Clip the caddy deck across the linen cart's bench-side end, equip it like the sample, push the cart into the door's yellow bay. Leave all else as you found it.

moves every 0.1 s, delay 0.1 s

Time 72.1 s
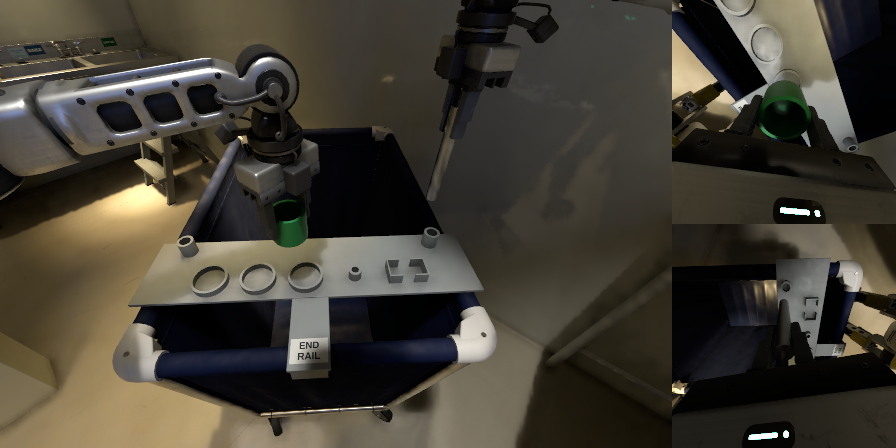C542 R549547358500600500526500403021e581501294 L481574331500600500564500577059e417526299 E500542

R504511498500501500500 L503514500500501500500
R507522497500502500500 L506527501500502500500
R510529496500502500500 L508537502500502500500
R510532497 L508541501500502500500
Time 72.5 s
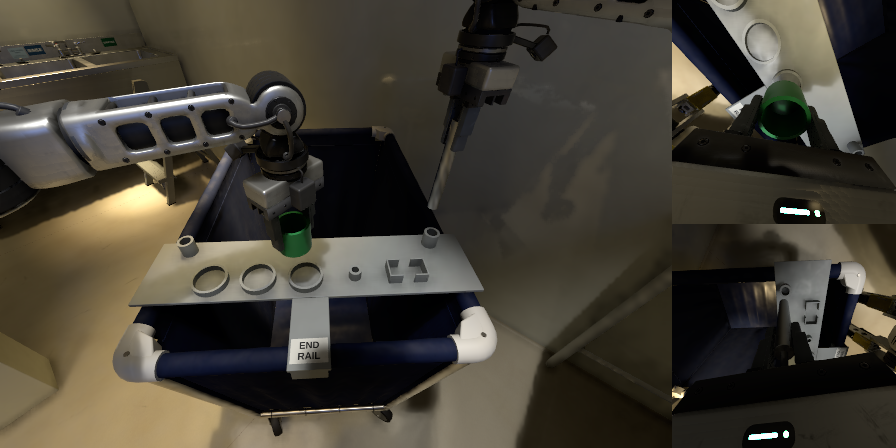C542 R551554357500600500524500403021e584503293 L483583331500600500565500576059e418529299 E500542

R508529497500501500500 L506537501501502499500
R504522498 L504528500
R501514499 L502518500
R500507499 L500508500
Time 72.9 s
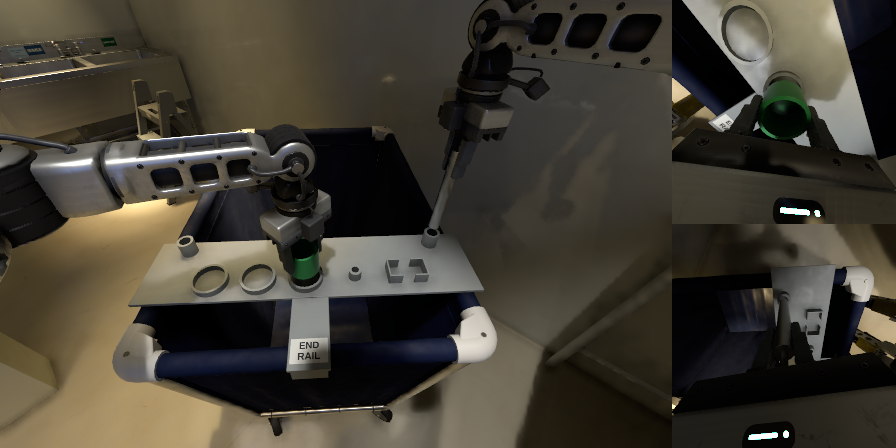C543 R554565356500600500523500403021e589508293 L486598331500600500567499574059e420537300 E500542

hold
hold
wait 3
R500502500500501500500 L500503500499500501500
R501505500 L500506500
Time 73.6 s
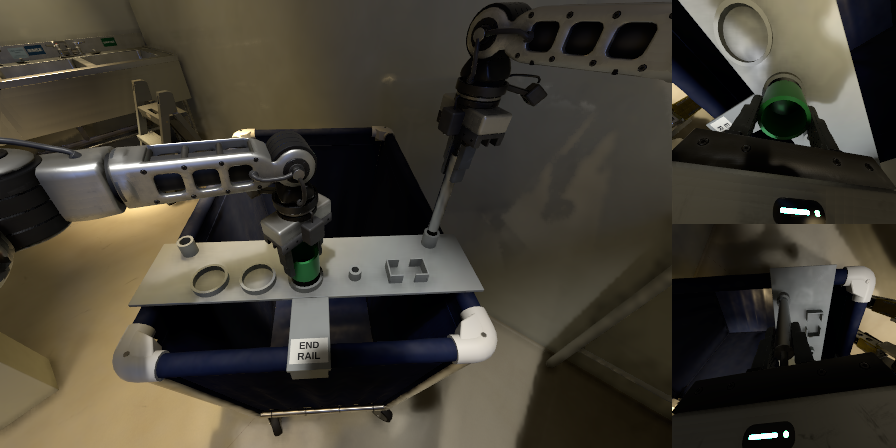C542 R554566356500600500523500403021e590509293 L485599331500600501567499574059e420538300 E500542

R501507500 L500507499499501500500
R500506500 L500506500
R500505500 L500506500
R500505500 L500505500
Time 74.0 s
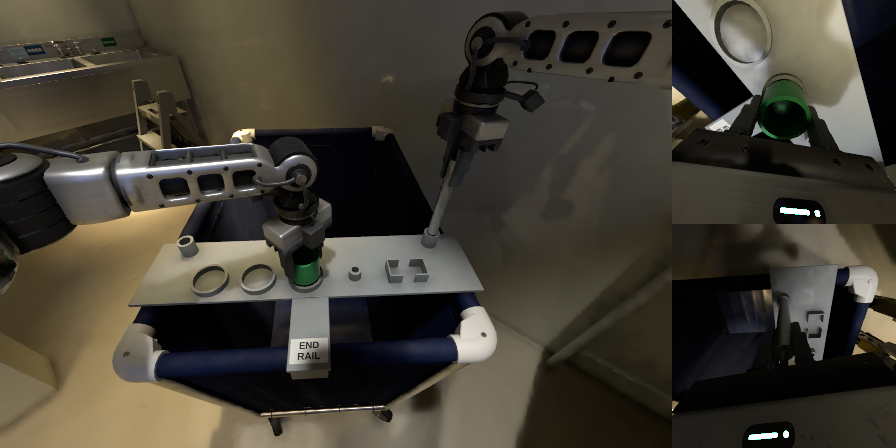C542 R554569356500600500522500402021e590510293 L485602331500600499568501574059e421539300 E500542

L500503500
hold
R500501500
hold
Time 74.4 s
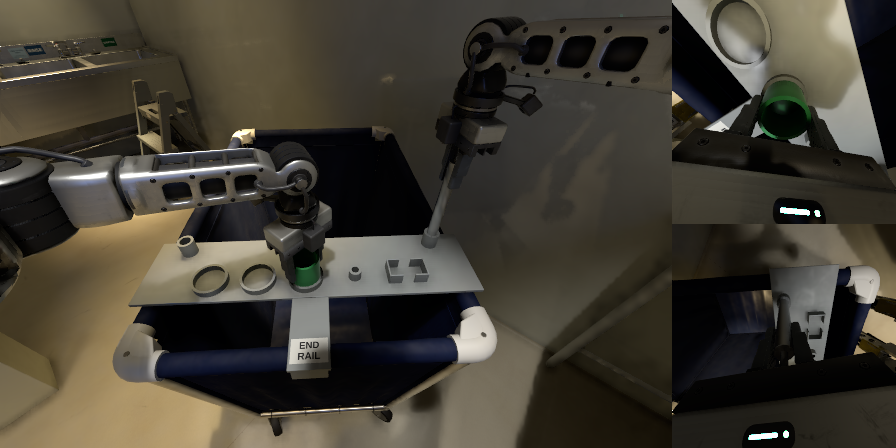C542 R554570356500600500522500402021e590510293 L485603331500600499568501574059e421540300 E500542

R500502500 L500500500
R500505500 L500501500
R500509500 L500502500
R500512500 L500502500
R500515500 L500502500
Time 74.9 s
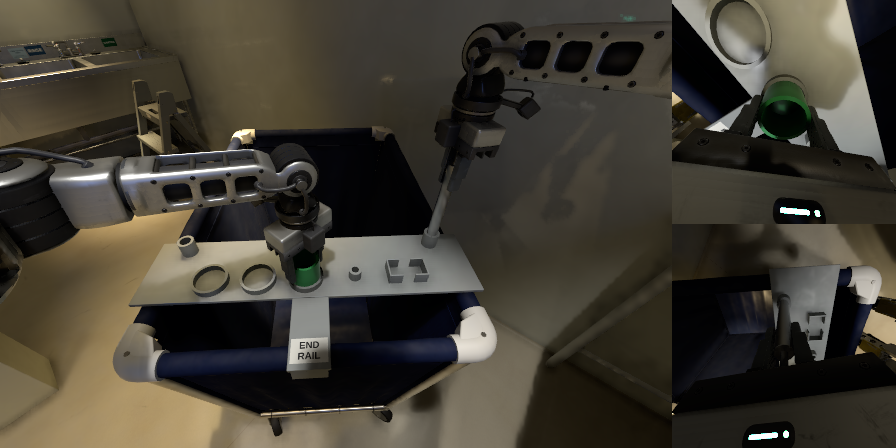C542 R554572356500600500522500402021e590511294 L485604331500600499568501574059e421540300 E500542

R500517500 L500503501
R500517500 L500503501
R500516500 L501502500
R500515500 L501502500
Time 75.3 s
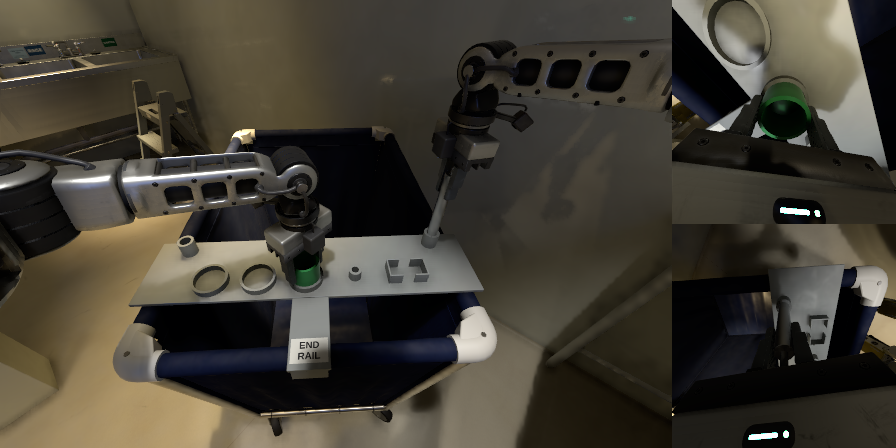C542 R554577356500600500522500402021e590513294 L485605331500600499568501574059e421541300 E500542

R500514500 L500502500
R501516500 L500503501
R501517500e501503500
hold
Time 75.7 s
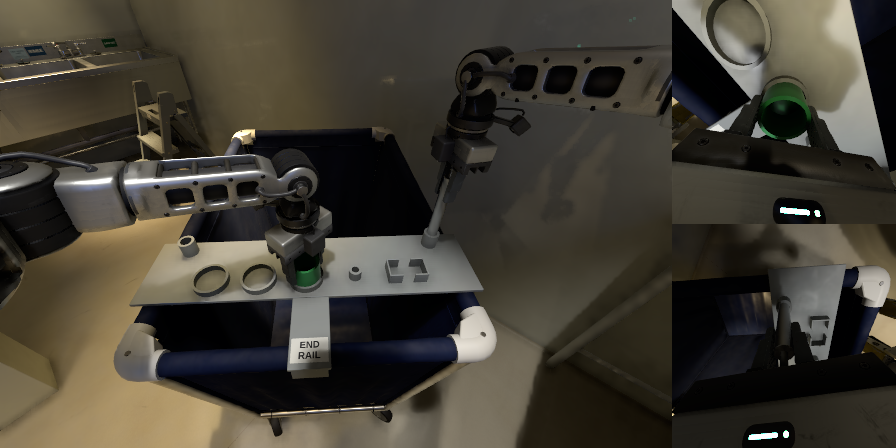C542 R555578357500600500522500402021e590514295 L486606332500600500568500574059e422541301 E500542

hold
hold
R501512500
R501507500
R500502500
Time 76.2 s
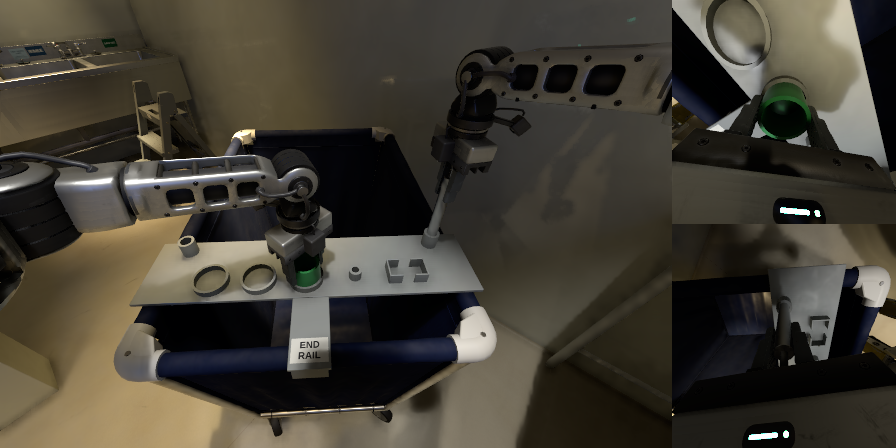C542 R555578357500600500522500402021e590513295 L486606331500600500568500574059e422541301 E500542

R500498500
R500497500
hold
hold
R500497499500501500523 L500502500500500500521
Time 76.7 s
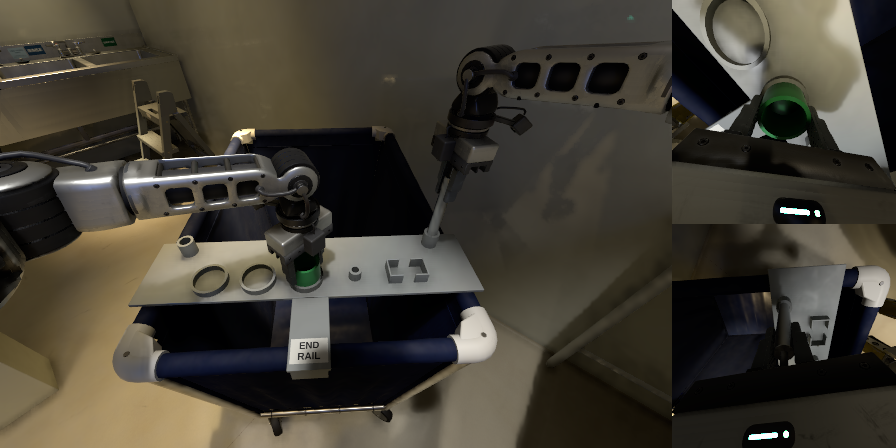C543 R554578356500600500522500402021e590513294 L486605331500600499568501574059e421541300 E500542

hold
R500497500500500500500 L500501500
hold
R500498500 L500497500
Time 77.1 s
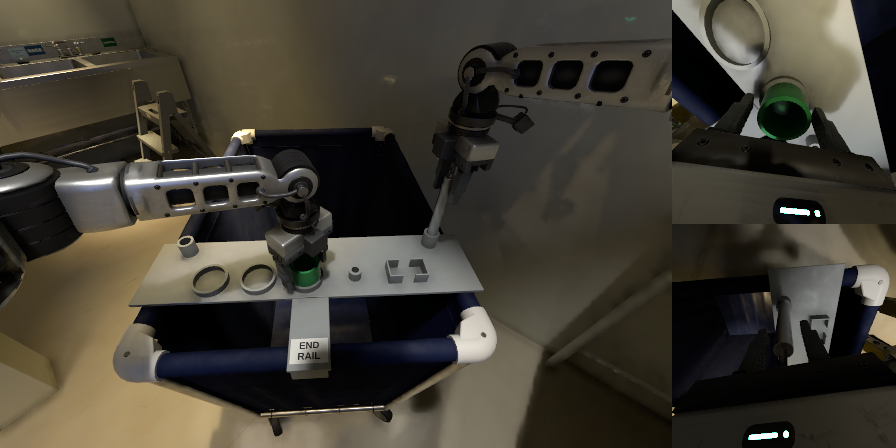C542 R554577356500600501521501402044e591513294 L486606331500600499568501574080e422541300 E500542

R500493500 L500491500
R500482500 L500479500
R500470500 L500466501
R500463499 L500458500
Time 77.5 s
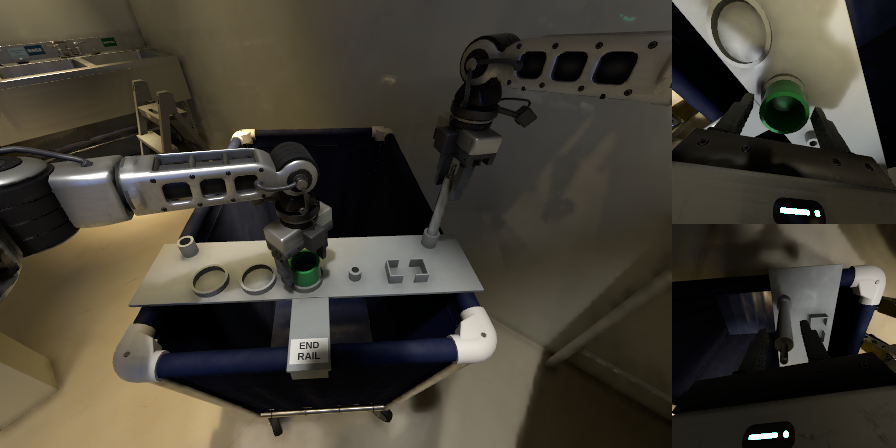C543 R554573356500600500521500402044e590511293 L486601331500600499568501574080e421539300 E500542

R499462499 L500456500
R499467500 L500463500
R500478500 L500475500
R501489500 L500487500
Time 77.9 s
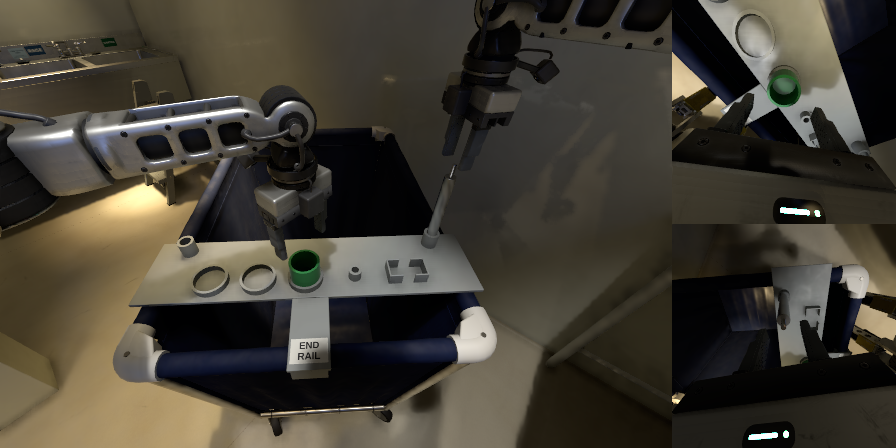C542 R554557356500600500521501402044e589505292 L486583331500600500568500574080e421531301 E500542

hold
R500499500
R499500500 L500500500
hold
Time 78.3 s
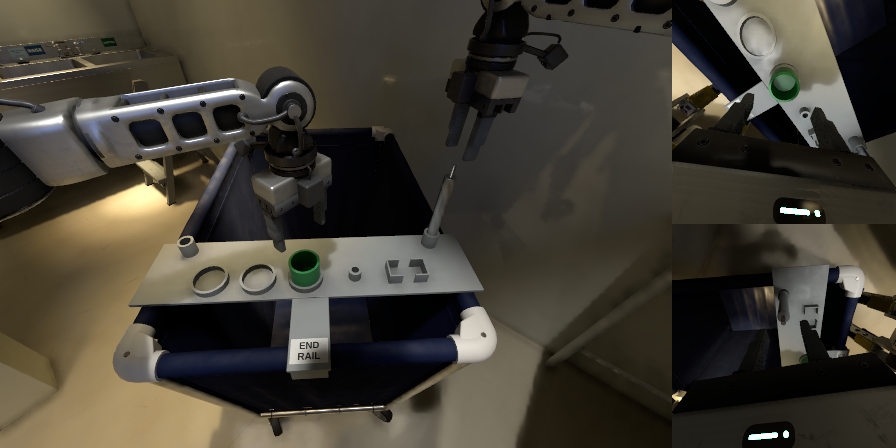C542 R554554356500600500521500402044e588504292 L486580331500600499568501574080e421529300 E500542

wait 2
R500501501
hold
R500501500
hold
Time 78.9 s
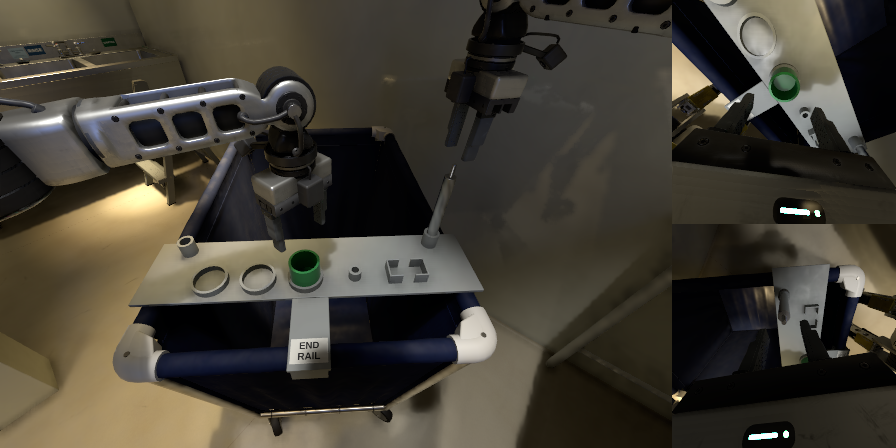C542 R554554356500600500521500402044e588504292 L486580331500600499568501574080e421529300 E500542

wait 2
B500500497
B500500493
B500500488
B500500483
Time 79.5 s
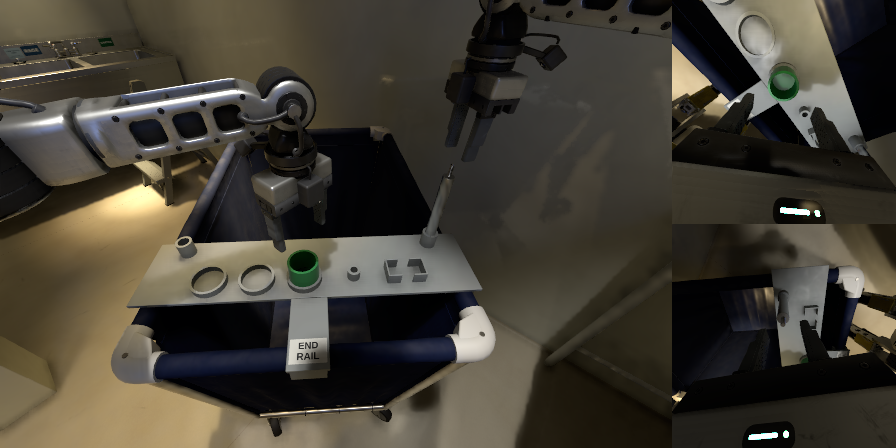C542 R554554356500600500521500402044e588504292 L486580331500600499568501574080e421529301 E500542

B500500478
R501500500 B500500473
L501500500 B500500468
B500500463
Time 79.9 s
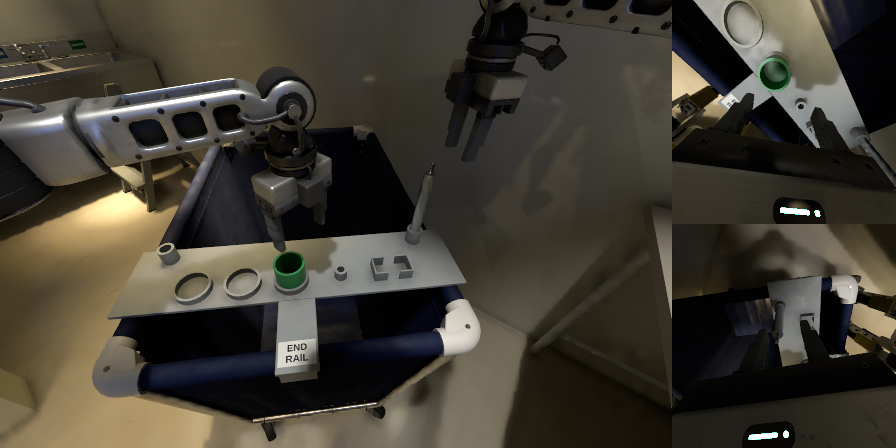C542 R554554356500600500521500402044e588504292 L486580331500600499568501574080e421529300 E500542

B500500459
B500500454
R501500499 B500500450
B500500446
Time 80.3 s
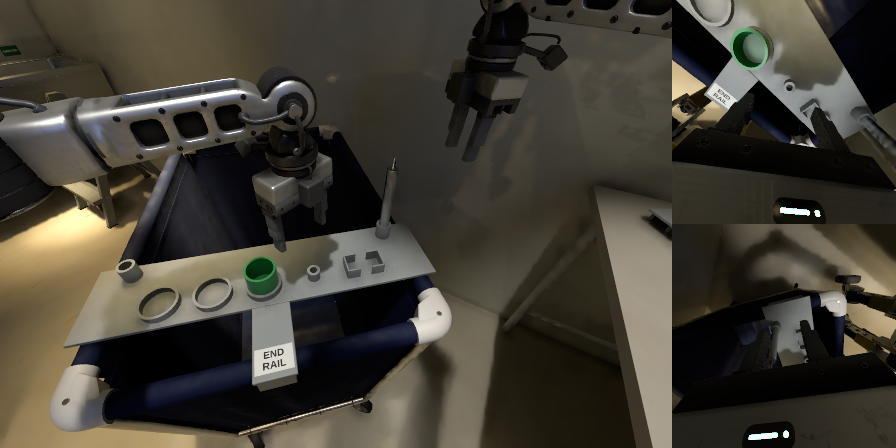C542 R555554356500600500521500402044e588504292 L486580331500600499568501574080e421529301 E500542

B500500443
B500500439
L501500500 B500500435
B500500432
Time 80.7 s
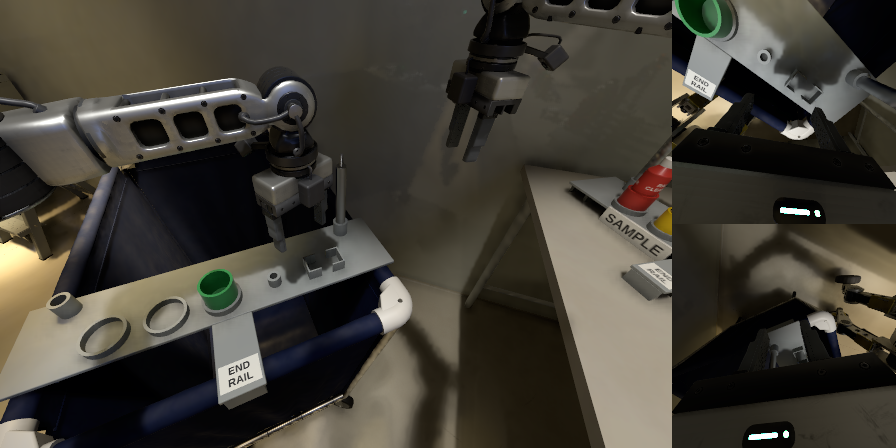C542 R555554356500600500521500402044e589504292 L486580331500600499568501574080e421529301 E500542

B500500429
B500500427
B500500424
L500500500 B500500422
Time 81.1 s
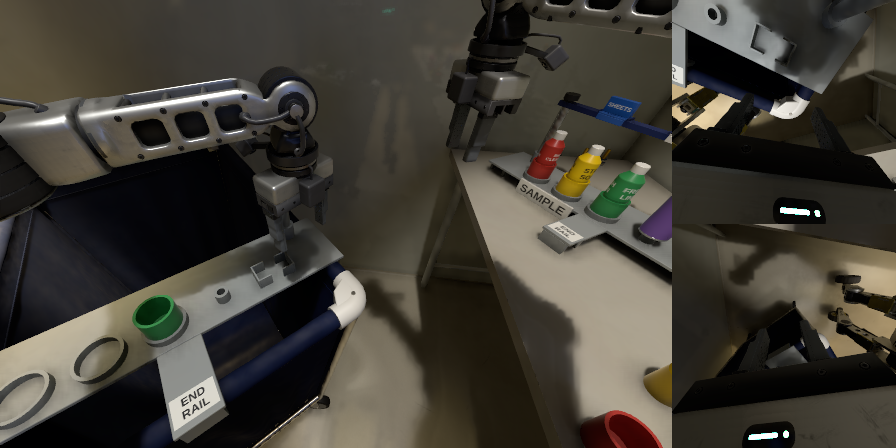C542 R555554356500600500521500402044e589504292 L486580331500600499568501574080e421529301 E500542

B500500420
B500500418
B500500417
R501500500 B500500416
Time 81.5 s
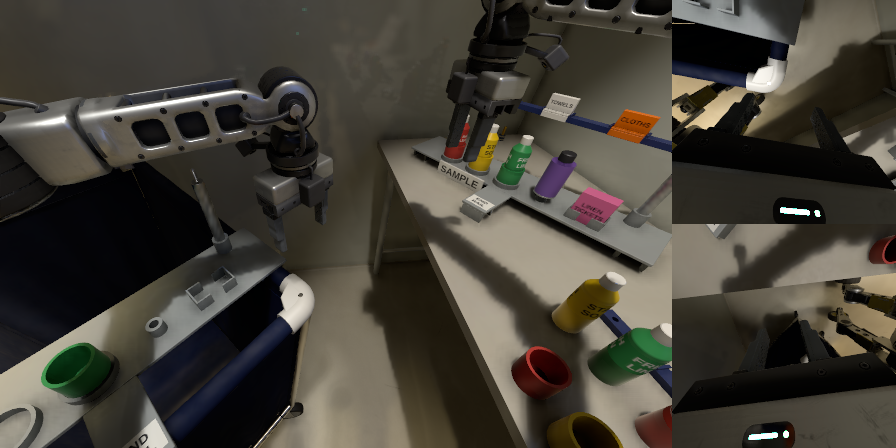C543 R555554356500600500521500402044e589504292 L486580331500600499568501574080e421529301 E500542

B500500416
B500500415
B500500415
B500500415
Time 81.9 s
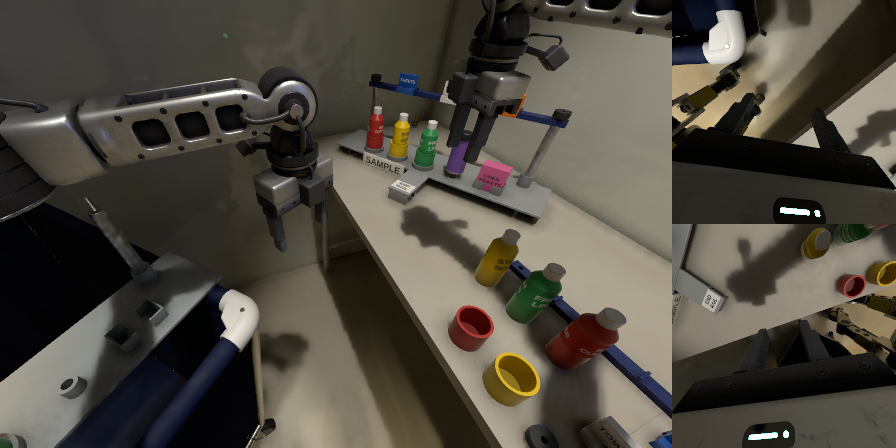C543 R555554356499600500521500402044e589504292 L486580331500600499568501574080e421529301 E500542

B500500415
B500500416
B500500418
B500500419
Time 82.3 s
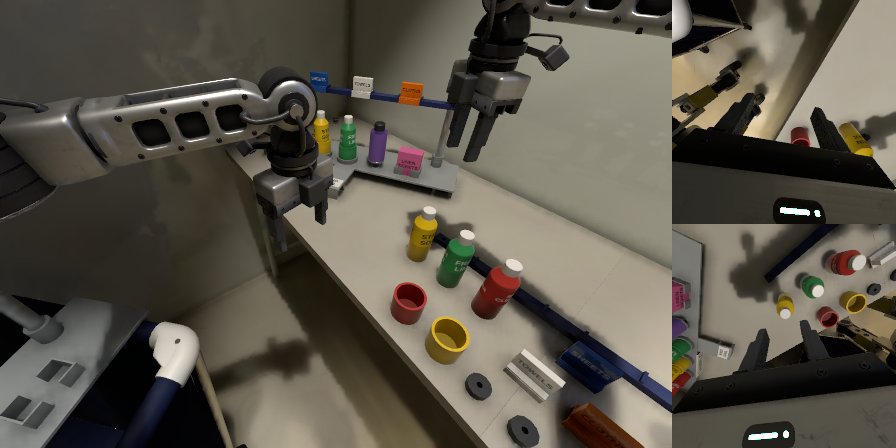C543 R555554356499600500521500402044e591504289 L486580331500600499568501574080e424529303 E500542

B500500420
B500500422
B500500425
B500500427
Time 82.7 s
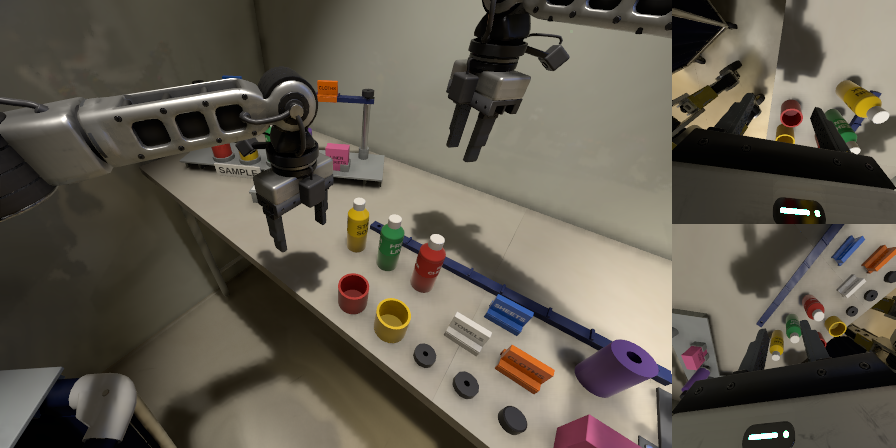C543 R555554356499600500521500402044e589504292 L486580331500600499568501574080e421529301 E500542

B500500430
B500500433
R499500500 B500500436
B500500440
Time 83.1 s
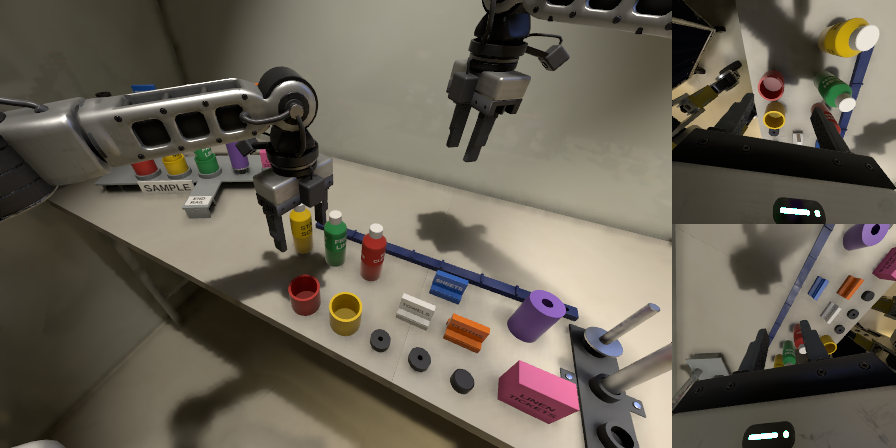C542 R555554356499600500521500402044e589504292 L486580331500600499568501574080e421529301 E500542

B500500444
B500500447
L499500500 B500500451
B500500456
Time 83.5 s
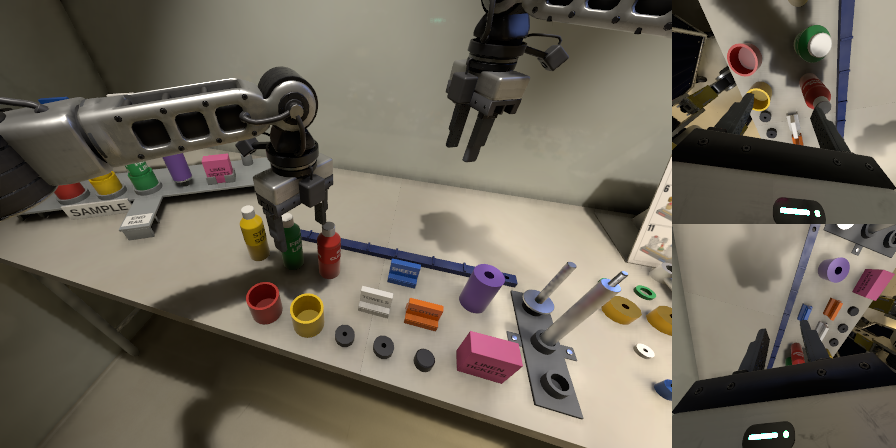C542 R555554356499600500521500402044e590504290 L486580331500600499568501574080e423529302 E500542

B500500460
R499500500 B500500464
B500500469
B500500474
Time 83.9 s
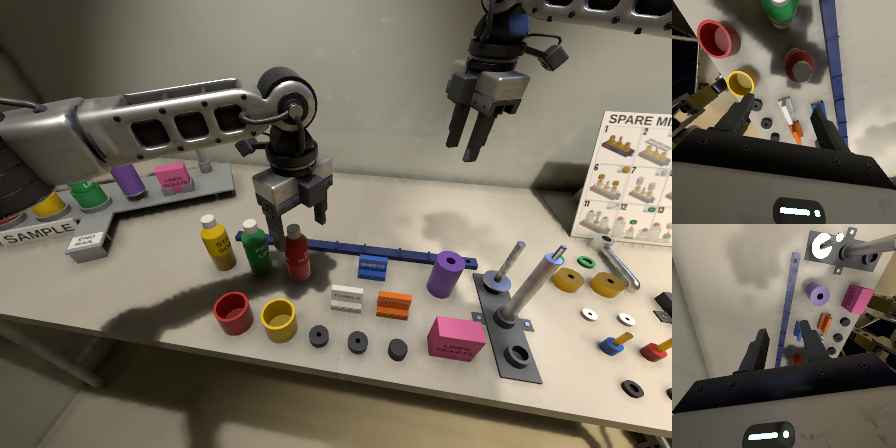C542 R555554356499600500521500402044e588504292 L486580331500600499568501574080e421529301 E500542

B500500479
R499499500 B500500484
L499500500 B500500489
R499500501 B500500494
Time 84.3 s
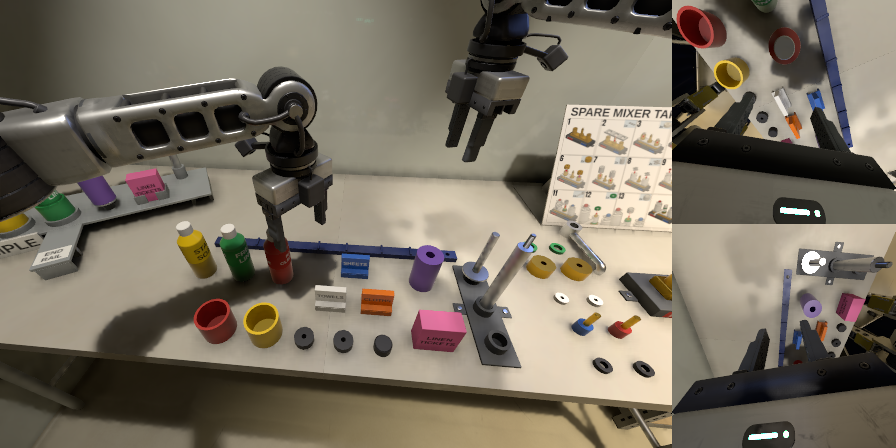C542 R555554356500600500521500402044e588504292 L486580331500600499568501574080e421529301 E500542

hold
hold
hold
hold
R499504496500501500513 L498502497
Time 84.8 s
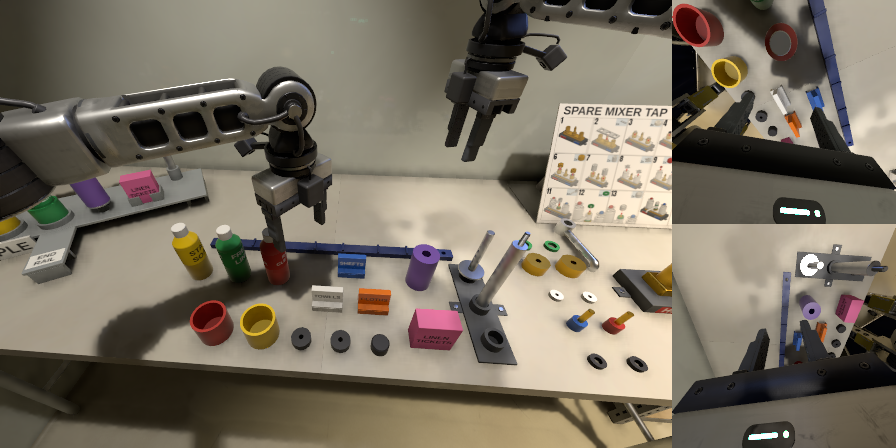C542 R554554356500600500521500402044e588504292 L486580331500600499568501574080e421529301 E500542

R498508490 L496505494500501500500
R496515481500503500500 L494508492
R495522473500505500500 L492510490500501500500
R493528466500505500500 L490512486500502500500
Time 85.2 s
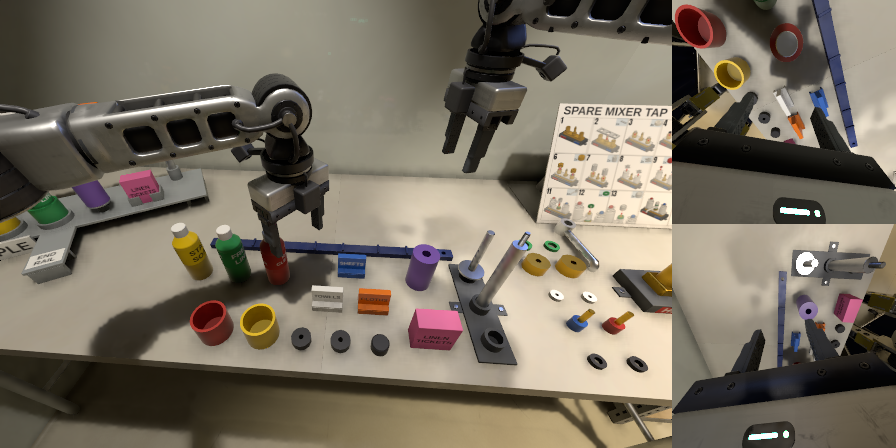C542 R553558351500600500519500402057e592505290 L484582329500600499568501573080e419530300 E500542

R492530462500506500500 L488515483500503500500
R492531461499506500500 L485517481500503500500
R492532461499506500500e515505490 L484519480500502500500
R491532461500506500500e512505492 L484519479500502500500
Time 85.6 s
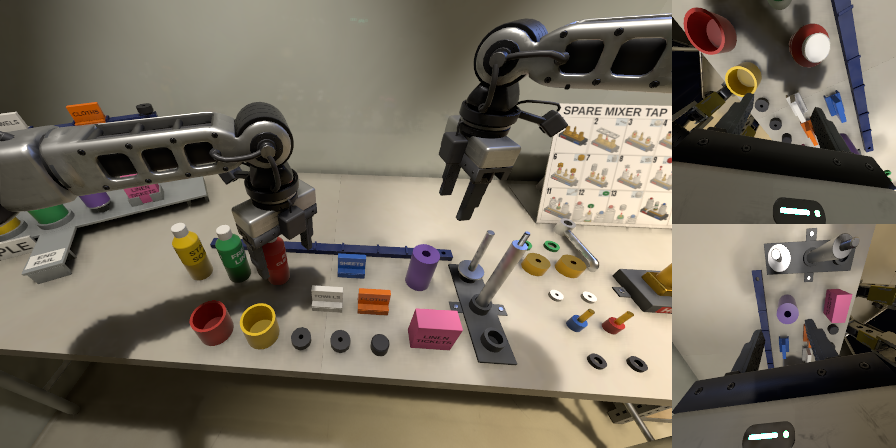C542 R550571336500600501510501401057e601508285 L479588322500600500571500570080e411533297 E500542

R491531461500506500500e510506494 L484518480500503500500
R492532461499506500500e508508496 L485517481500503500500
R492532462499506500500e506509498 L487516482500502500500
R492529465500506500500e503508500 L489514485500502500500
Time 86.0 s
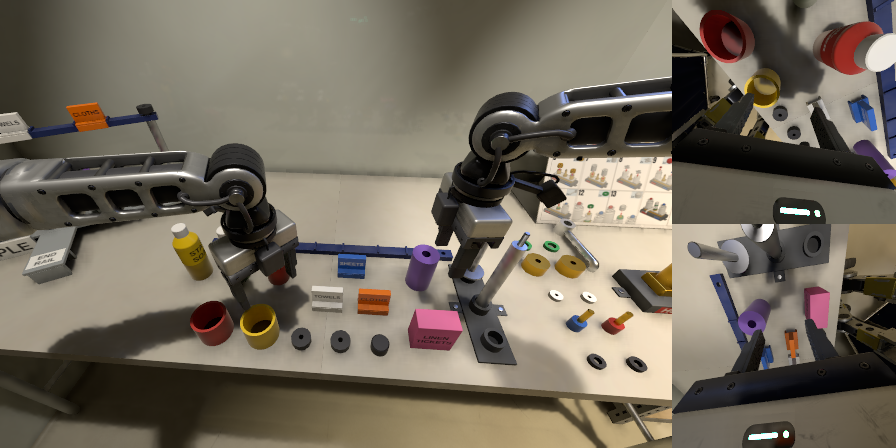C542 R546585318500600500501500400057e605510282 L472596313500600500574500568080e403537291 E500542

R493524470500505500500e501508502 L491511488
R496517479499503500500e500506502 L493508491500501500500
R498511487499502501500e499502501 L495506494
R499505494e500501500
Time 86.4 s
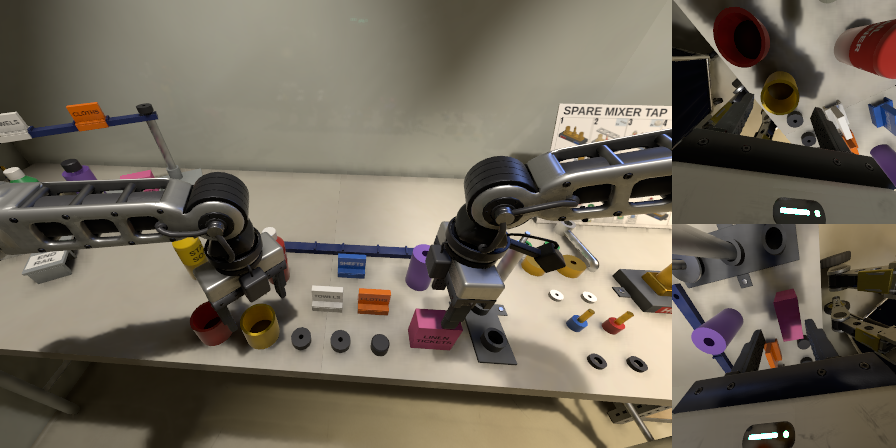C542 R543596305500600500494500400057e606514283 L468601308500600500575500566080e399539288 E500542

Re500501500
R500500500 L500500500
hold
hold
R500504500 L500504500
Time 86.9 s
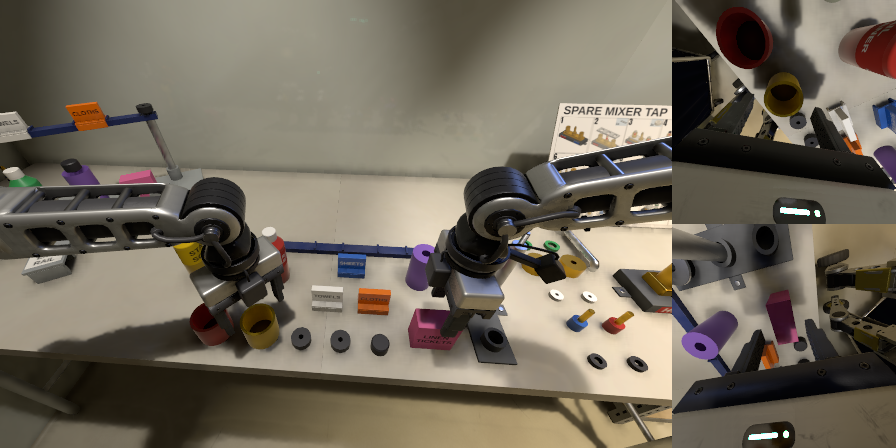C542 R543597304500600500493500400057e606514283 L467602307500600500575500566080e398539287 E500542

R500510501500500499500 L500510500500501500500
R500518501 L500515500
R500524500 L500517500
R501525500501500500500 L500518500
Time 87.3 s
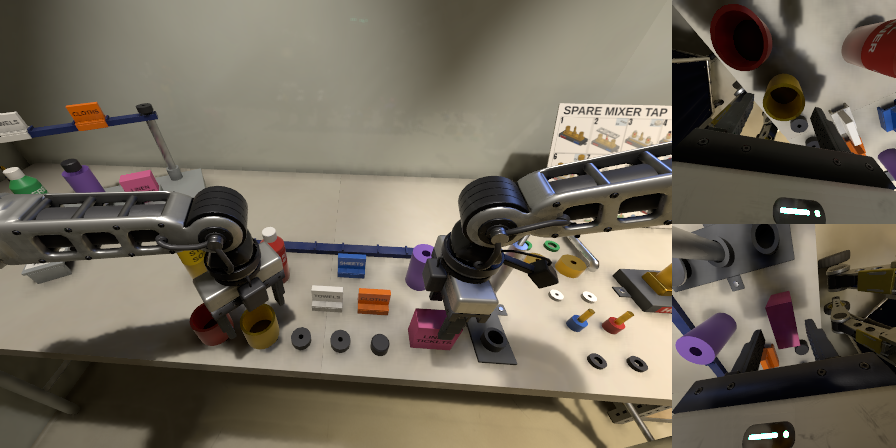C542 R543601304501600500493500400057e605516284 L467606307500600500576500565080e398541287 E500542

R501522500 L500518500
R500516500 L500514500
R500511500 L500510500
Re501508500 L500506500
